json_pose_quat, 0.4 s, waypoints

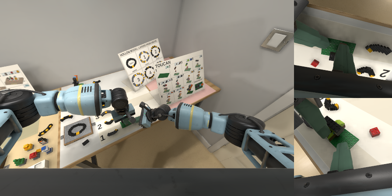R 472 82 19, 10 79 -60, 99 -12 0, 0. L 449 121 46, 0 1 -100, -48 88 0, 0. Base. Head 0 48. Camera 149 -1 588, 67 0 -74, 0 -100 0
{"right": {"position": [0.472, 0.082, 0.019], "rotation": [0.296, -0.670, -0.592, -0.335], "gripper": 0.000}, "left": {"position": [0.449, 0.121, 0.046], "rotation": [0.002, -0.247, 0.969, 0.002], "gripper": 0.000}, "base": [0.000, 0.000, 0.000], "head": [-0.001, 0.837]}

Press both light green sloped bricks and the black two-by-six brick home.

{"right": {"position": [0.472, 0.081, 0.013], "rotation": [0.293, -0.671, -0.597, -0.328]}, "left": {"position": [0.449, 0.121, 0.048], "rotation": [0.001, -0.248, 0.969, 0.004], "gripper": 0.001}, "head": [0.011, 0.838]}
